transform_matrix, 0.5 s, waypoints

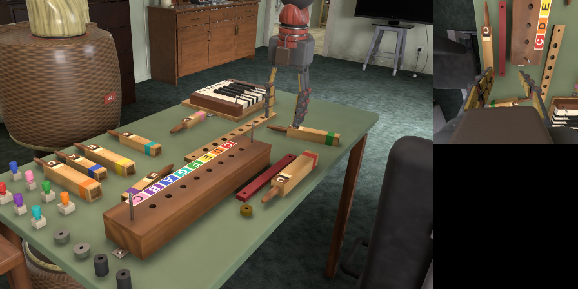R 784 -106 142, 0 0 -100, -98 21 0, 64. Base. Camera 925 -950 468, -31 84 -44, 93 36 3
matrix: -0.209 -0.978 0.000 0.784 -0.978 0.209 0.000 -0.106 0.000 0.000 -1.000 0.142; gripper: 0.064
base: 0.000 0.000 0.000

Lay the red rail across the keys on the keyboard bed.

matrix: -0.266 -0.964 0.008 0.795 -0.964 0.266 -0.001 -0.115 -0.001 -0.009 -1.000 0.085
